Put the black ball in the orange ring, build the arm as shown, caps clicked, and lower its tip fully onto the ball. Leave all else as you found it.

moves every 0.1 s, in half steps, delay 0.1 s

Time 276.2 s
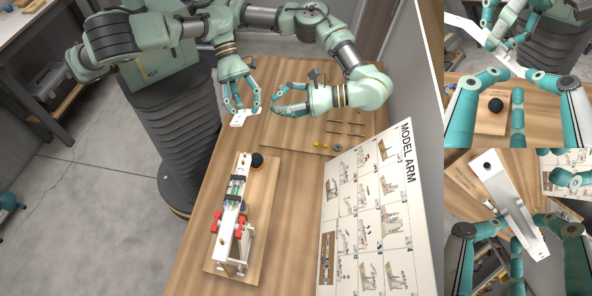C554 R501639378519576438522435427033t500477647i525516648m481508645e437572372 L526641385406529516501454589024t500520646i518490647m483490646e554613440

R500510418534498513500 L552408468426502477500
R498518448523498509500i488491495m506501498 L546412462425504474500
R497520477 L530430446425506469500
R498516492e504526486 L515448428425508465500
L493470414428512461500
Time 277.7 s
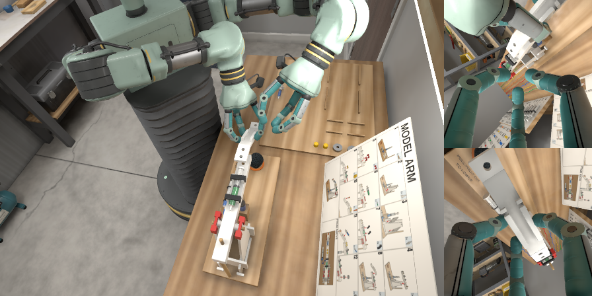C554 R501643362511590459528457414033t500477647i525516648m481508645e430581360 L517620350444572460543567560024t500520646i518490647m483490646e552596442

Rm507502499
hold
hold
hold
R496496500
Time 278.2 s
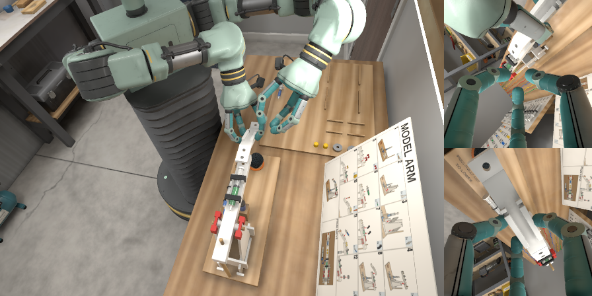C554 R501644362511590459528457414034t500477647i525516648m481509645e430581360 L517620351444572459543568560024t500520646i518490647m483490646e552597443

R494496499 L498498499
hold
hold
L495496501498500499500
hold
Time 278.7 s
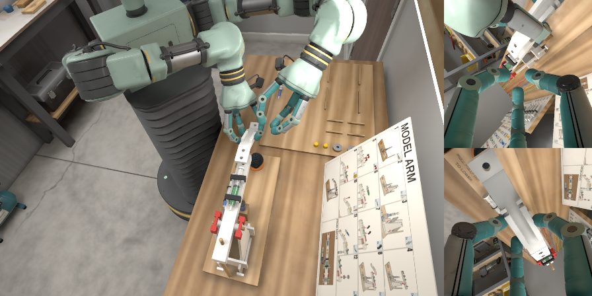C554 R501643361511590459528457414034t500477647i525516648m481509646e430581359 L517620350444572460543568560024t500520646i518490647m483490646e552597442

L496496502
R497498501
R499500502499500502500
R499502502498500503500
R500504504
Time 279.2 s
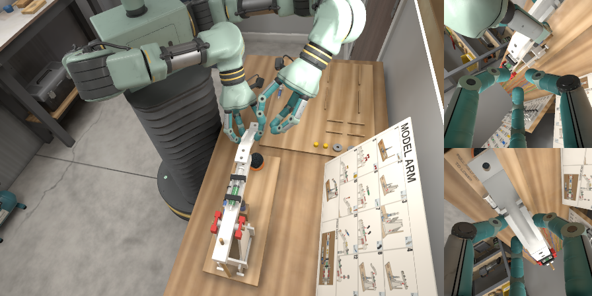C554 R501644361510590458529457414034t500477647i525516648m481509646e430581360 L517620350444572459544568559024t500520646i518490647m483490646e552597443

R500502504498500503500
R498502503
Ri489490496m507500498
R496500500
R496502500
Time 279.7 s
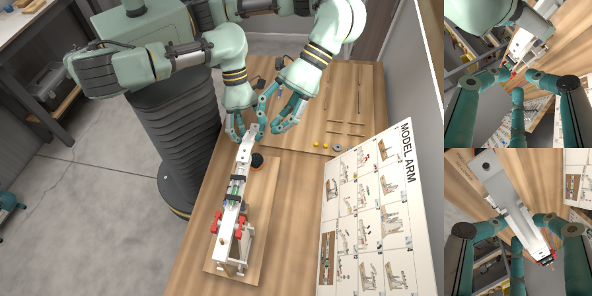C554 R502645362509590457530457415033t500477647i525516648m481509645e432581361 L517620350444572459543568559024t500520646i518490647m483490646e552597443

R497502501i487492495m505499498
hold
R496502502
R497502501
R496506500
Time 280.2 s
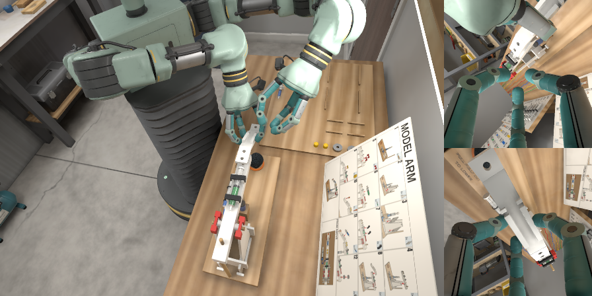C554 R502645362509590457529457415033t500477647i525516648m481508645e432581361 L517620350444572459544568559024t500520646i518490647m483490646e552597443

R497504501
hold
hold
R496498502
hold
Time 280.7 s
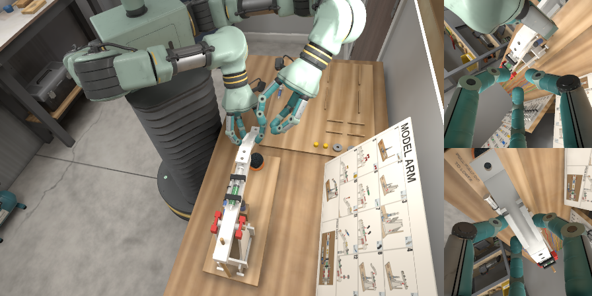C554 R502647362509590457530457415033t500477647i525516648m481508645e432582361 L517620350444572459544568559024t500520646i518490647m483490646e552597443

hold
Ri489491496m506501498
hold
R497494501
R497490501
R497486501
R497486501
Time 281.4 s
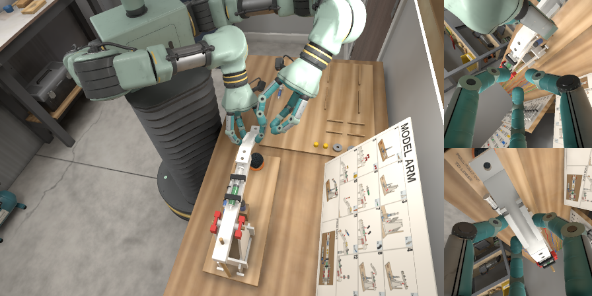C554 R502646362509590457530457415033t500477647i525516648m481508645e432582361 L517620350444572459543568559024t500520646i518490647m483490646e552597443

R495488501503498499500
R493490500505496499500
R493492500507496500500
R493492500507496500500
R496494502506496501500
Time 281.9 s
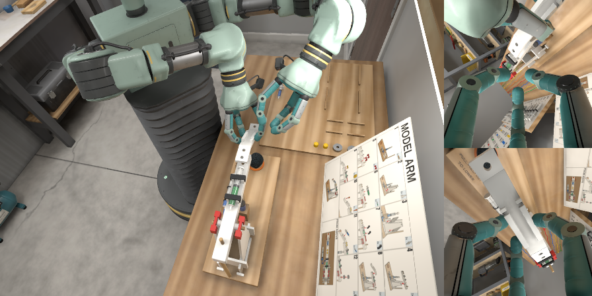C554 R501644362510591460531459414033t500477647i525516648m481508645e430581360 L517620350444572459544568559024t500520646i518490647m483490646e552597443

hold
R497498501
hold
hold
R497498501498502499500
R497498501
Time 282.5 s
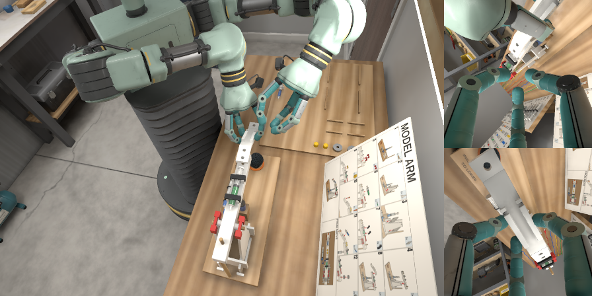C554 R501644362510592462532461414033t500477647i525516648m481508645e430581359 L517620350444572459543568559024t500520646i518490647m483490646e552597443

R497500501498504499500
hold
hold
R497498501
R497500501
R497502501
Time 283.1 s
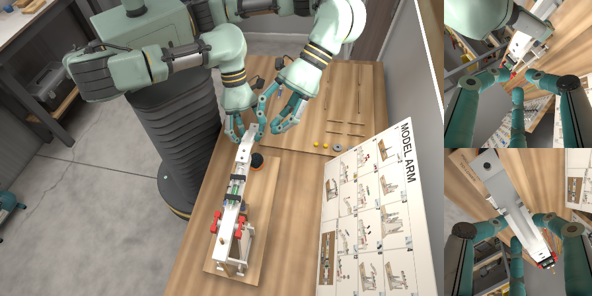C554 R501644362509592461531461413033t500477647i525516648m481508645e430581359 L517620350444572459543568559024t500520646i518490647m483490646e552597443

hold
R498502503
hold
R496502502i488491495m507502498
R496504500
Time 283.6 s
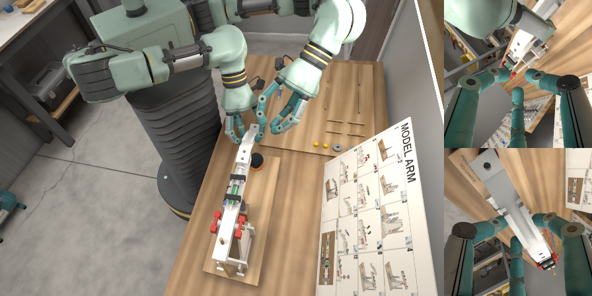C554 R501645362509592461531461413033t500477647i525516648m481508645e431582359 L517620350444572459544568559024t500520646i518490647m483490646e552597443

R496504500
R496502500
R497500501
hold
hold
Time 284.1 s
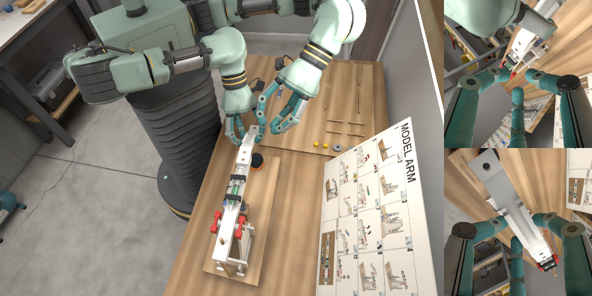C554 R501647362509592461531461413033t500477647i526516648m481508645e431582359 L517620350444572459544568559024t500520646i518490647m483490646e552597443

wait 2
R496500502
R497502501501502498500
R497504501i487492495m505499498
R497504501501504498500
R497506501
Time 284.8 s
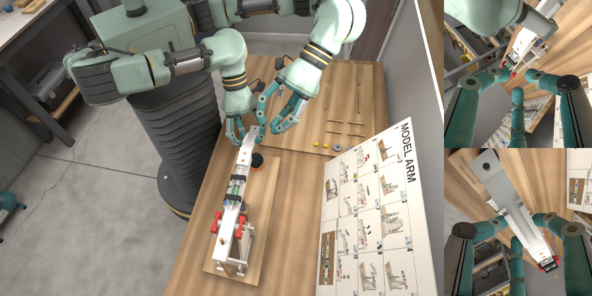C554 R501647362509592462530461413033t500477647i525516648m481508645e431583359 L517620350444572459544568559024t500520646i518490647m483490646e552597443

R497506501t500504498i491494497m504500499
R499504502t500501499i497498499m502500499
Rt500499500i501500500m499501500
R500498500t500498500i502501500m498502500
R500498500t500497500i503501500m497502500
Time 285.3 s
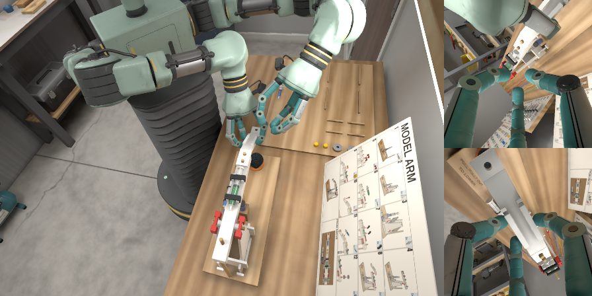C554 R502649362509592462529461413035t500476647i527517648m480508645e431584359 L517620350444572459544568559024t500520646i518490647m483490646e552597443

R500498500t500496500i503502500m496503500
R500498500t500490500i506503499m491507501
Rt500492500i503501499m492507501
Ri501499499m494506501
hold
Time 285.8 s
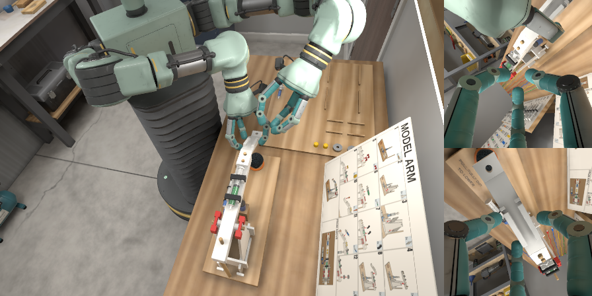C554 R502649361509592462529461413053t500466647i532519647m471515646e432584359 L517620350444572459544568559024t500520646i518490647m483490646e552597443

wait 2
R496494502i499500500
R497488505
R495478509
R495468513
R492462516
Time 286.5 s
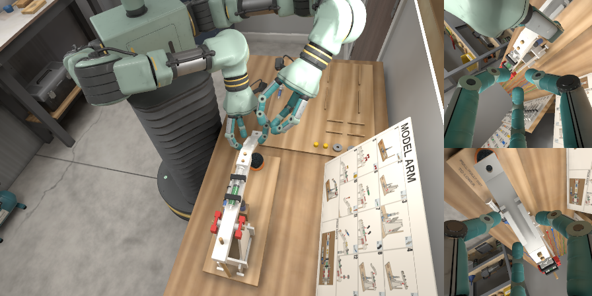C554 R502647362509592462529461413053t500465647i531518647m470517646e432583359 L517620350444572459544568559024t500520646i518490647m483490646e552597443

R492460516
R494464515
R494472510
R496482507
hold
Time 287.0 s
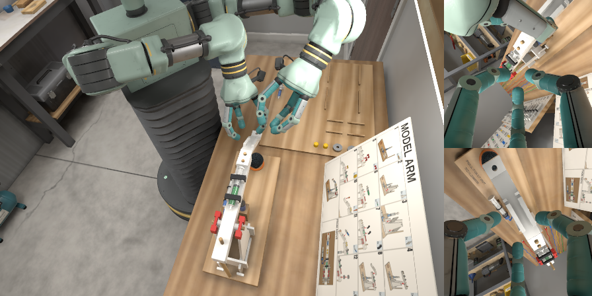C554 R502640365509592462529461413053t500465647i531518647m470517646e431578362 L517620350444572459544568559024t500520646i518490647m483490646e552597443

R496496502
hold
hold
L504508505503498495500i499501499
L514524511506498490500t500496499i494503498m504502499
L534550520510496480500t500500501i499501500m499500500
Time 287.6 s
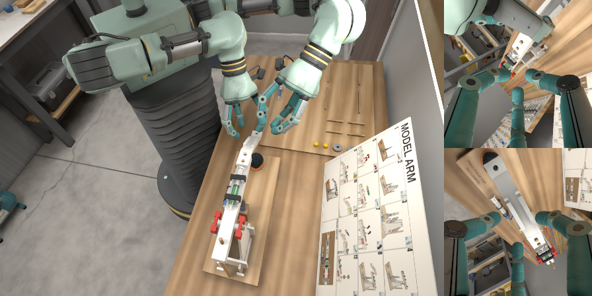C554 R502640365509592462529461413053t500465647i531518647m470517646e431578362 L518621351445573459544567560023t500520646i517490646m483490646e552597443

L552572531512494472500t500497499i496502499m503502499
L563586540515494467500t500501501i502499501m499499501
L565590543516494465500t500501500
L566594549517496464500
L566596553517498464500
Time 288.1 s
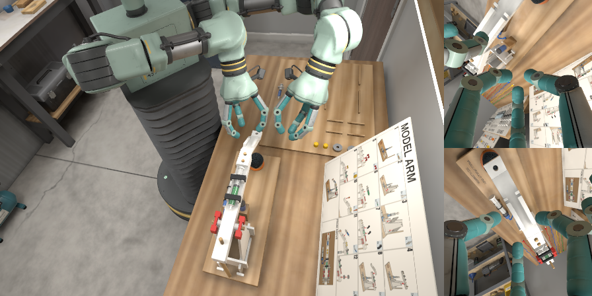C554 R502640365509592462529461413053t500465647i531518647m470517646e431578362 L530638358463586465554550568021t500519647i516491646m484491646e554597448

L563594558516498465500
L562592560515500467500e511508528
L559594565515502467500e511510528
L558596570517502468500e511514528
L555596572517504468500e512522526
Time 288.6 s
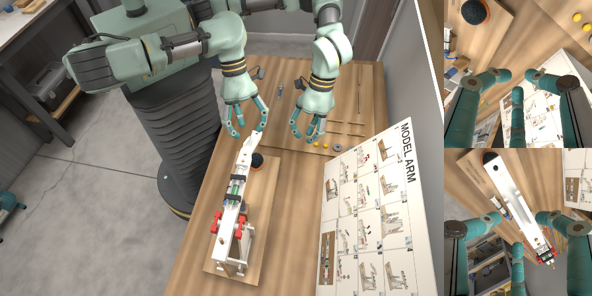C554 R502640365509592462529461413053t500465647i531518647m470517646e431578362 L545660371486596476564527572022t500519647i516491647m484490647e557599455

L553592571516504470500
L547590570514506473500
L542586570514506476500
L531570558511506481500
L520546540508504486500
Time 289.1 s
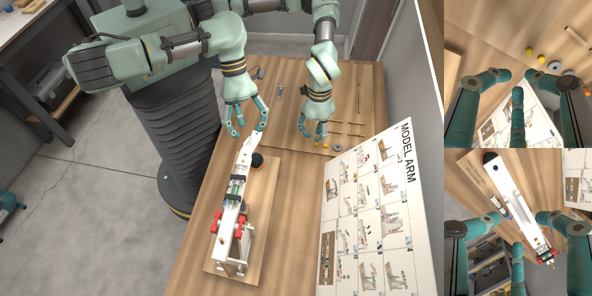C554 R502640365509592462529461413053t500465647i531518647m470517646e431578362 L557681386505599487570505572022t500519647i516491647m484490647e560605462

L508522521
L503508511
L498500503501500498500
hold
hold
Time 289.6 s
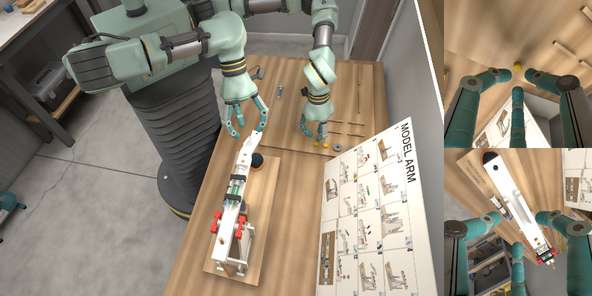C554 R501640365509592462529461413053t500465647i531518647m470517646e431578362 L559685390510599490571501571022t500519647i516491647m484490647e561607464

hold
hold
L499496502
hold
hold
L497496501
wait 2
L498502499
L498508499
L499522497
L500532496
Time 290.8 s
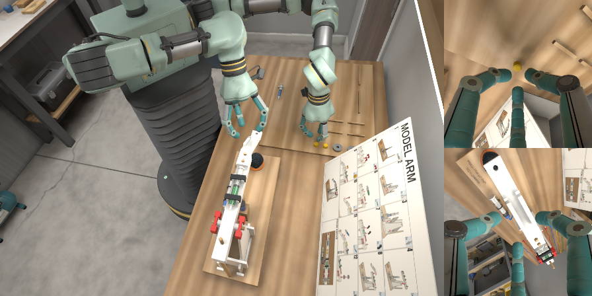C554 R501640365509592462529461413053t500465647i531518647m470517646e431578362 L560686390510599490571500571022t500519647i516491647m484490647e561607463

L500536496501502498500
L500536496
L499530497
L499524497500500500500
L499514497
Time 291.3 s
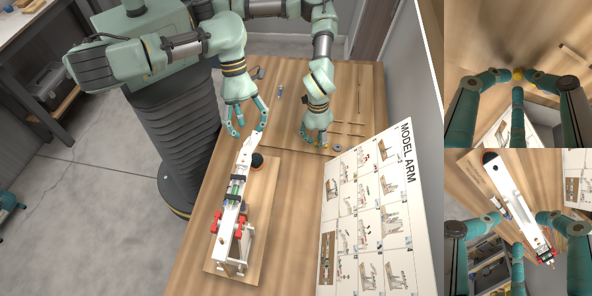C554 R502640365509592462529461413053t500465647i531518647m470517646e431578362 L560694389510599490571500570022t500519647i516491647m484490647e561612461

L498508499
hold
hold
hold
Lt500495500i496503500m504503500
hold
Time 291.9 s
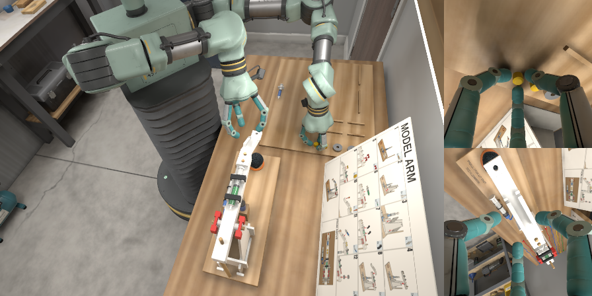C554 R501640365509592462529461413053t500465647i531518647m470517646e431578362 L561696389510599490571500570022t500519647i516491647m484490647e561613460

Lt500495500i496503500m504503500
Lt500495500i495502500m505503500
Lt500499499i498501499m502501499
Lt500496498i494503497m506503497
Lt500493496i490505494m510506494
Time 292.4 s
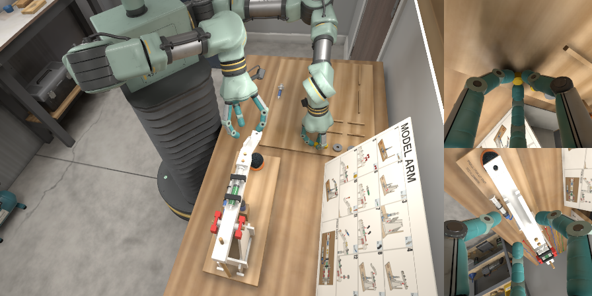C554 R501640365509592462529461413053t500465647i531518647m470517646e431578362 L561696389510599490571500570013t500515647i513493647m488493647e561613460

Lt500491495i489506493m511506493
hold
Lt500492496i490506494m510506494
hold
hold
R490488494504502489500 L497492501
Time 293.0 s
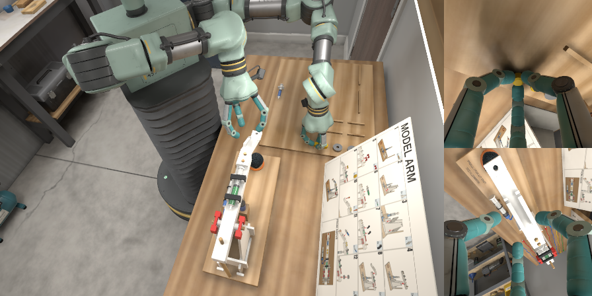C554 R502640365509592462529461413053t500465647i531518647m470517646e431578362 L561696389510599490571500570011t500514646i511493646m489493646e561613460

R482478487509504477500 L497486501
R471464474516508461500e418530430 L497472501
R460456465525510447500 L496458500
R449454453532512435500 L493440489501500498500e494468487
R442460445539512430500 L489426472500502496500e488454474
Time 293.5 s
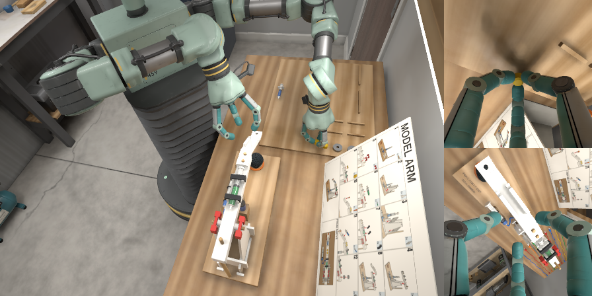C554 R498634361530591471516465408053t500465647i530518647m470517646e418581352 L561692388510599490571500570011t500514646i511493646m489493646e561611461

R438474440543512432500 L480414444499504490500e478448447
R437490437546510434500 L473410424499504486500
R437500437550508436500 L462406407499504486500
R436512436554506437500 L454404405498504487500
R441528439557504439500 L443406408497502489500
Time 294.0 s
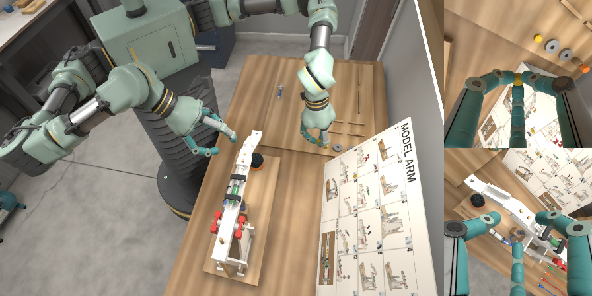C554 R485630347573568498497500400053t500465647i530518647m470517646e378613334 L555672372518598489573494568011t500514646i511493646m489493646e554598447

R446546447559500440500 L435408414496502491500
R455558454559496444500 L428412422497500493500
R463562461556494449500 L423416431496500495500
R473552467547494460500 L414420437i491507495
R481540477534496471500 L405420441497498501500
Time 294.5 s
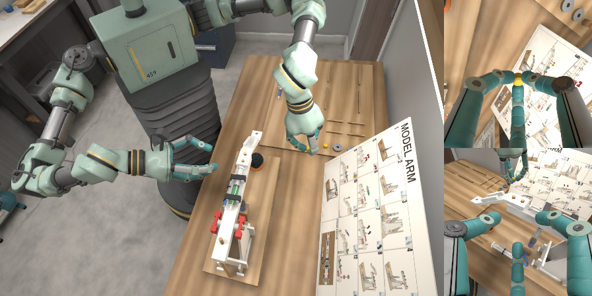C554 R476640337592531521507542409053t500465647i530518647m470517646e358646341 L540653354523596487573492568011t500514646i512494646m489493646e542587431

R490522489519498483500 L395420446499498506500
R497510498510498492500 L386422453499496509500
R501500503 L379428461500498512500
L376434470502498513500
L381444478502498515500
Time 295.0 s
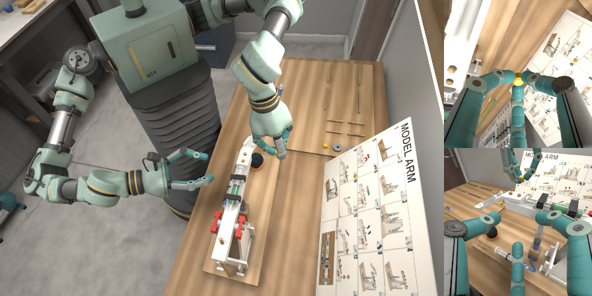C554 R475643336594522525512549414053t500465647i530518647m470517646e356653343 L518639344518598487572496569011t500514646i512494646m489493646e529581421

L393458485502498515500
L421484492502498513500
L450508498502500508500
L478520501
L493520503
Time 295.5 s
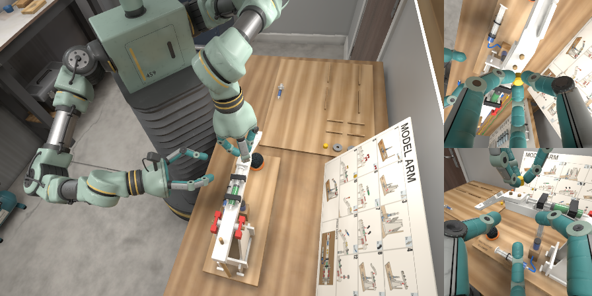C554 R475643336594522525512549414053t500465647i530518647m470517646e357653343 L499635341510599490571500570011t500514646i512494646m489493646e518578414

L501512503m509507495
hold
L500500504
hold
hold
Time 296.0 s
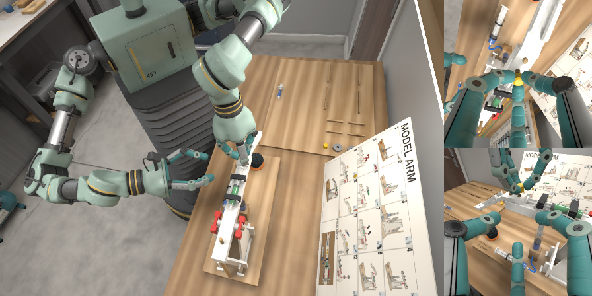C554 R475643336594522525512549414053t500465647i530518647m470517646e357653343 L498636341509599490571501570011t500514646i512494646m489494646e519579413

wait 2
R502498504 L502498504
R505498508 L504498505
R507498509 L505498508
hold
L501498505i490505495
hold
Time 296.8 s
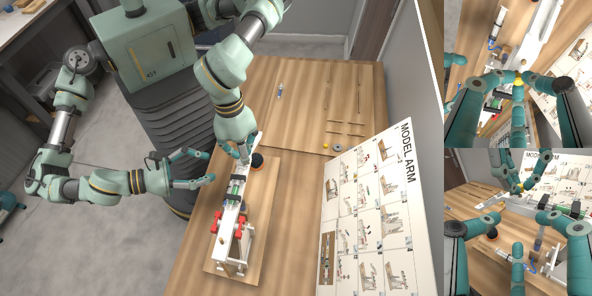C554 R476643336594522525512549414053t500465647i530518647m470517646e357653343 L499637341509599490571501570011t500514646i512494646m489494646e520579414

hold
L499500502503498502500
L499502502506498506500
L499502502508500507500
L500502500508500507500
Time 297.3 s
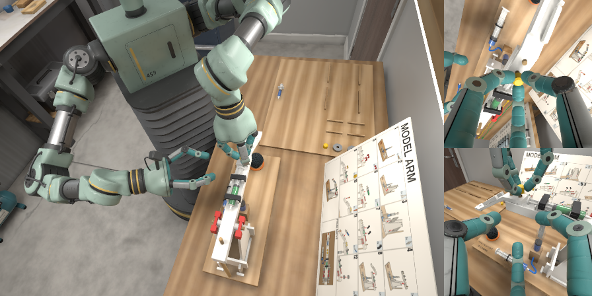C554 R476643336594522525512549414053t500465647i530518647m470517646e357653343 L499637341508599492571500571011t500514646i512494646m488494646e519580413

L501502503
L501502503
L501502505
L501504505
L500504504i491507495
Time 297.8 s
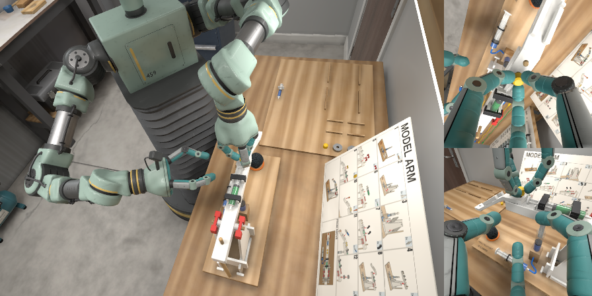C554 R476643336594522525512549414053t500465647i530518647m470517646e357653343 L499638341505600495571500570011t500514646i512494646m488494646e518581412

L501504503
L501502503
hold
hold
hold
Lt500496498i495503497m505503497
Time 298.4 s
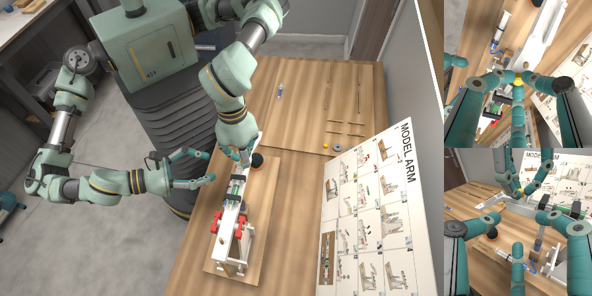C554 R476643336594522525512549414053t500465647i530518647m470517646e357653343 L499639341505600495571500570011t500514646i512494646m489494646e518582411

Lt500501500i499500500m501500500
Lt500501500i501499500m499499500
Lt500502500i502499500m497499500
Lt500503500i503498500m496498500
Lt500504500i504498500
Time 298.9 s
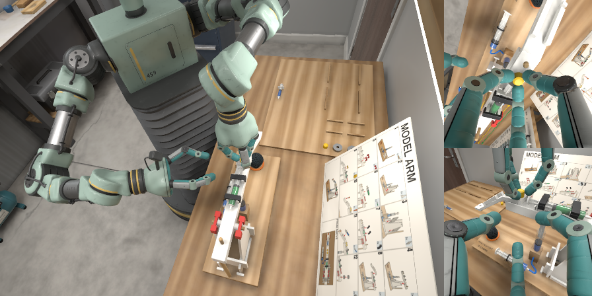C554 R476643336594522525512549414053t500465647i530518647m470517646e357653343 L499639341505600495571500570015t500516646i514493646m487493646e518582411

Lt500503500m497498500
Li502498500m498498500
Lt500501500
Li501499500m499499500
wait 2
L500492504
L500486504
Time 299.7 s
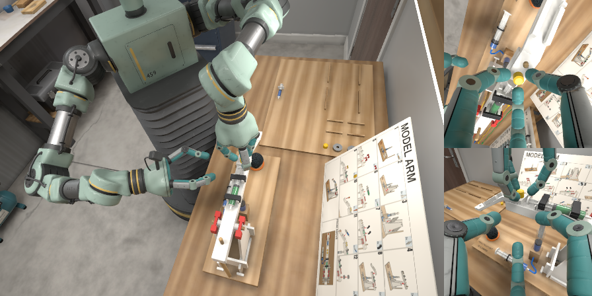C554 R476643336594522525512549414053t500465647i530518647m470517646e357653343 L499639341505600495571500570024t500520646i518490647m483490646e518582411

L500472504
L500464504
L500462504
L500468504
L502478504
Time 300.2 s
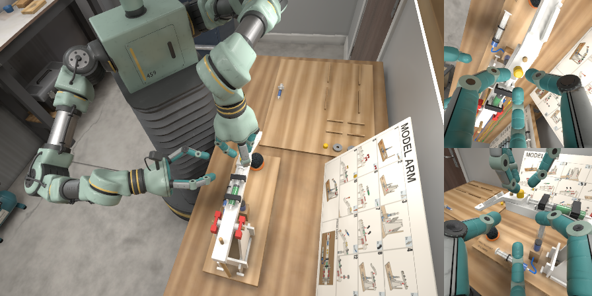C554 R476643336594522525512549414053t500465647i530518647m470517646e357653343 L499634341505600495571500570024t500520646i518490647m483490646e517579412

L502488504
hold
L500498504
hold
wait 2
L516506508t500498499i497501499m502501499
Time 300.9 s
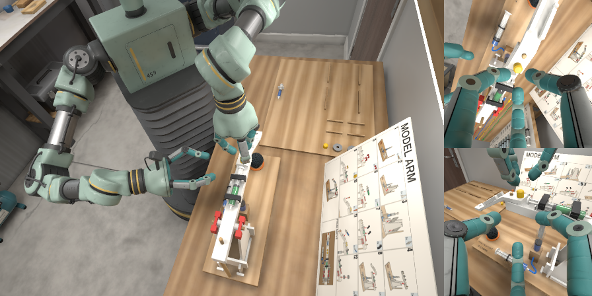C554 R476643336594522525512549414053t500465647i530518647m470517646e357653343 L499631341505600495571500570024t500520646i518490647m483490646e516578412

L536516510499500502500t500495498i493504497m507504497
L567530517t500498499i497501499m502501499
L591542524t500496499i494503498m506503498
L609556532501500503500t500503502i503498502m497498502
L616564539t500502502
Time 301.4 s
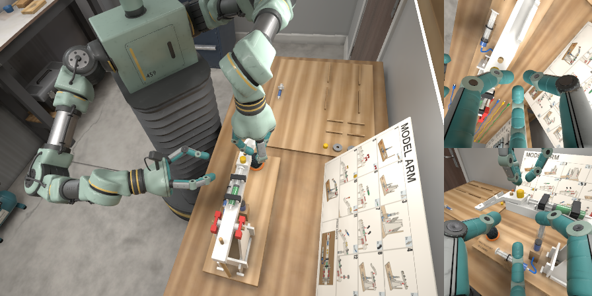C554 R476643336594522525512549414053t500465647i530518647m470517646e357653343 L510637343505600494571501570014t500516645i512493645m488493644e522580415

L614566543
L609566548502500501500
L604568553
L601570558502500501500
L599574564502500501500
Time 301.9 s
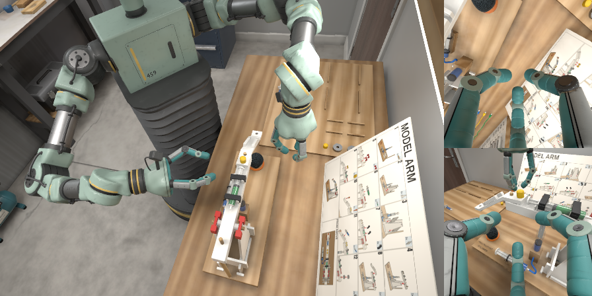C554 R476643336594522525512549414053t500465647i530518647m470517646e357653343 L536654354503600495571501570021t500519647i516491647m484490646e541591428

L596574569503500502500
L589574574
L581572574503500502500
L577574581
L575574585503500502500
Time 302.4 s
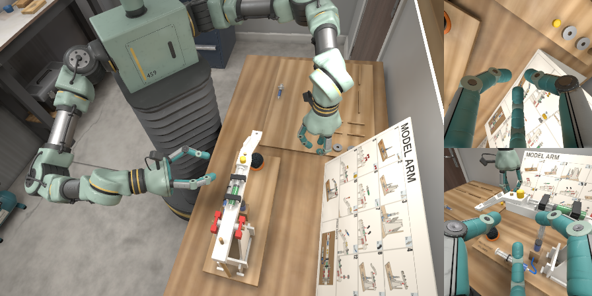C554 R476643336594522525512549414053t500465647i530518647m470517646e357653343 L554669367502600497571501570021t500519647i516491647m484490646e550599438

L569572588
L560566583503500502500
L545552569
L532538552
L518520529503500499500
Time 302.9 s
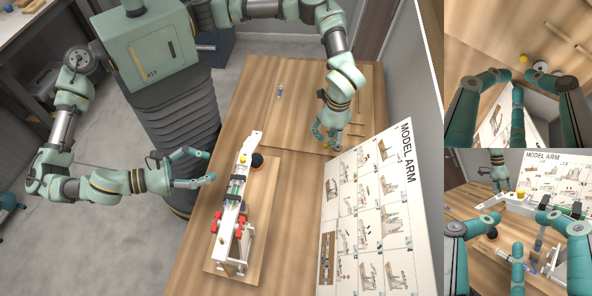C554 R476643337594522525512549414053t500465647i530518647m470517646e357653343 L567683384500600499571500570021t500519647i516491647m484490646e558608453

hold
hold
L497496501500500500500
hold
hold
hold
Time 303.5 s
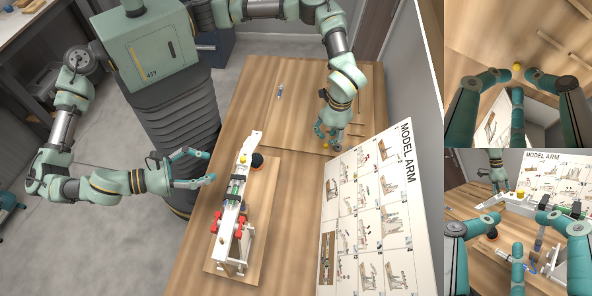C554 R476643337594522525512549414053t500465647i530518647m470517646e357653343 L569685387500600500571500570021t500519647i516491647m484490646e559609455

L496496502
L496496500
hold
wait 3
L498502503
L498510503
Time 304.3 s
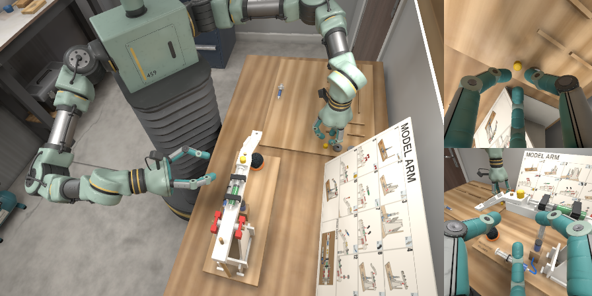C554 R476643336594522525512549414053t500465647i530518647m470517646e357653343 L568685386500600500571500570021t500519647i516491647m484490646e559609455

L496524502e497510489
L497534501
L497538501
L499538502
L498532503
